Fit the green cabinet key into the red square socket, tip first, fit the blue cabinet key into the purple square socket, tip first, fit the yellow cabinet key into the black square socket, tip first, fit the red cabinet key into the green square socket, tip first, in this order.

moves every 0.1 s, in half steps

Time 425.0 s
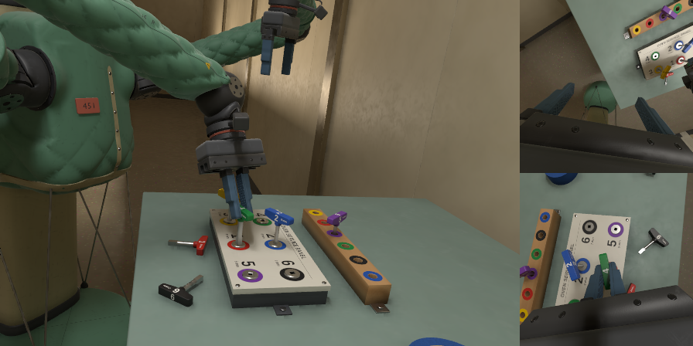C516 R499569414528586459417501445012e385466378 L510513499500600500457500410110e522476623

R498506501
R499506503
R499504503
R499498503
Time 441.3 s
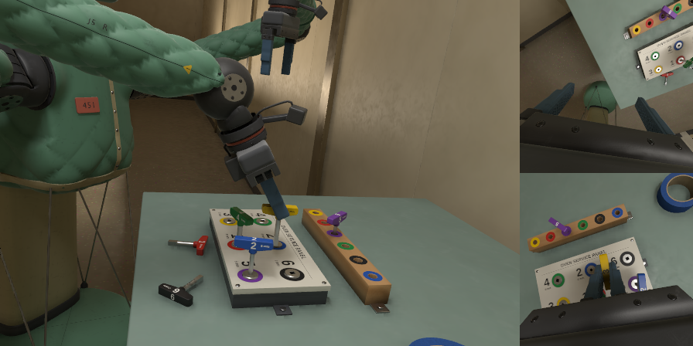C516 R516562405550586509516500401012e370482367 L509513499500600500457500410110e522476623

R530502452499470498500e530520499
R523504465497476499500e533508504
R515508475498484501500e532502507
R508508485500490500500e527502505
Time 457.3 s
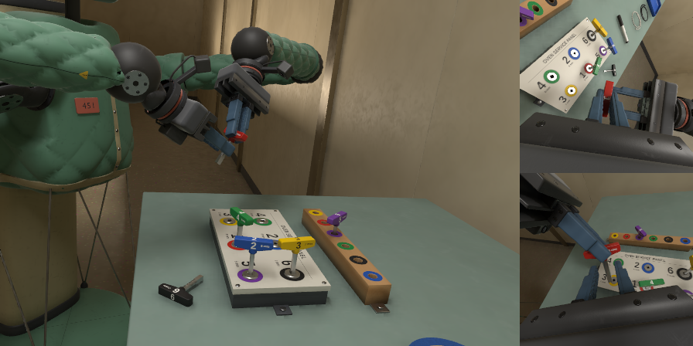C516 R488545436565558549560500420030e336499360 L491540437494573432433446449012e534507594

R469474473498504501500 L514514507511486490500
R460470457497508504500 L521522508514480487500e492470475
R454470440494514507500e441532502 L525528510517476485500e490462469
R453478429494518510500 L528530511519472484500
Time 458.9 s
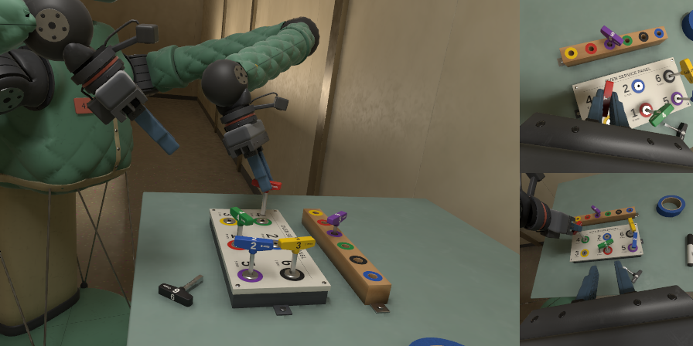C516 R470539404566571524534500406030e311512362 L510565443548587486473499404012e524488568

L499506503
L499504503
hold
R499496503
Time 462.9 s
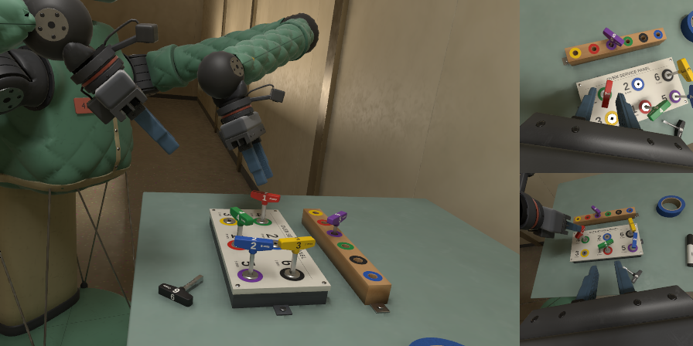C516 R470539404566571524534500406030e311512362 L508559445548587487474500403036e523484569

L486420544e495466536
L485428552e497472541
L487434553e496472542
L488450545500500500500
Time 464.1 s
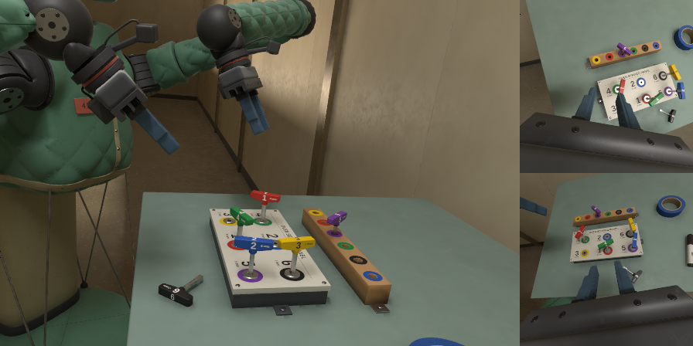C516 R470539404566571524534500406030e311512362 L504539459548587487474500403036e522474584

hold
hold
L499498503
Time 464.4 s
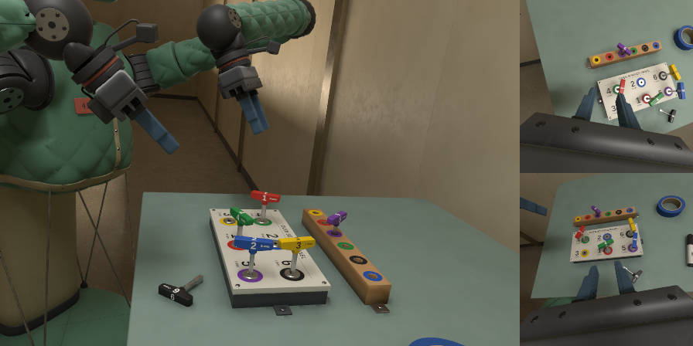C516 R470539404566571524534500406030e311512362 L504539459548587487474500403036e522474584

done
